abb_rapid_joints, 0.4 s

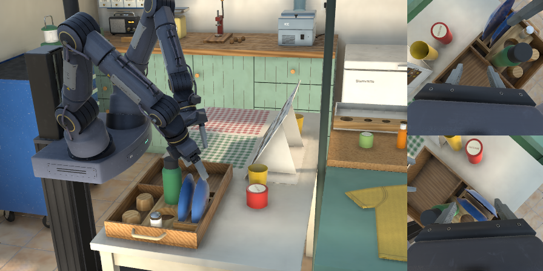R joints 13 23 -5 106 8 37 -72, 481 -276 192, 27 31 -91, 72 -69 -2, 91. L joints -40 41 -3 110 -29 14 12, 428 -102 183, 31 -37 -88, -77 -64 0, 58. Torso joints 590. Base. Camera 895 -1523 844, -27 88 -38, 96 28 -4
T_ROB_R: MoveAbsJ [12.9,22.6,-4.6,105.5,8.3,37.0,-71.7], vmax, fine, tool0;
T_ROB_R: g_MoveTo 90.6;
T_ROB_L: MoveAbsJ [-39.7,41.5,-3.0,109.9,-29.0,14.2,11.8], vmax, fine, tool0;
T_ROB_L: g_MoveTo 57.8;
Set_torso [589.9];
Set_base [0.0,0.0,0.0];

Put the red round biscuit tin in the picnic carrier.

T_ROB_R: MoveAbsJ [-6.0,41.1,-13.3,90.2,1.7,37.8,-49.2], vmax, fine, tool0;
T_ROB_L: MoveAbsJ [-39.8,41.3,-3.0,110.0,-29.0,14.3,11.8], vmax, fine, tool0;
Set_base [0.1,0.1,0.0];
